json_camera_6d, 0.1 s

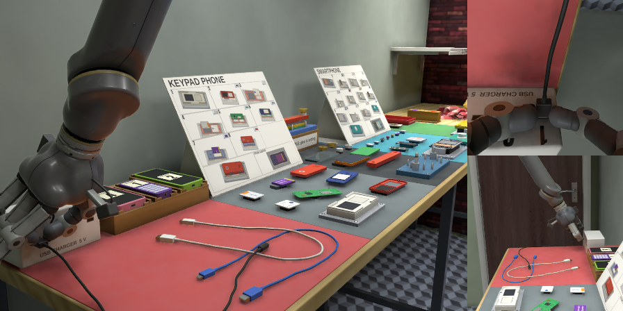R -296 127 734, -47 79 41, -56 9 -82, 10, tips 0 -19 158, 30 109 169, 0 14 161, -30 109 170. Camera 1161, 1 -98 -22
{"arm": {"position": [-0.296, 0.127, 0.734], "rotation": [0.682, 0.611, -0.401, -0.563, 0.090, -0.821], "gripper": 0.010, "thumb": [0.000, -0.019, 0.158], "index": [0.030, 0.109, 0.169], "middle": [0.000, 0.014, 0.161], "ring": [-0.030, 0.109, 0.170]}}

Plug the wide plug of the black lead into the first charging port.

{"arm": {"position": [-0.297, 0.127, 0.735], "rotation": [0.681, 0.613, -0.401, -0.564, 0.091, -0.821], "gripper": 0.013, "thumb": [0.000, -0.019, 0.157], "index": [0.030, 0.117, 0.164], "middle": [0.000, 0.017, 0.161], "ring": [-0.030, 0.116, 0.165]}}
